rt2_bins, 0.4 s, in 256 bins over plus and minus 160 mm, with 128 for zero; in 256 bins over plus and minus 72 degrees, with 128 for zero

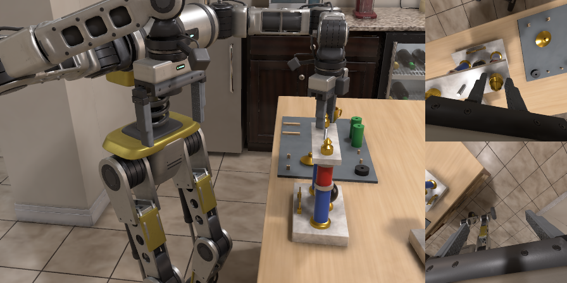R 393 -320 366, 0 0 -100, 0 -100 0, 110. L 451 125 236, 0 0 -100, -2 100 0, 35. Camera 886 -790 668, -59 68 -44, 76 65 -3

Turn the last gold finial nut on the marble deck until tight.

0 128 128 128 128 128 128 0 128 128 128 128 128 209 173
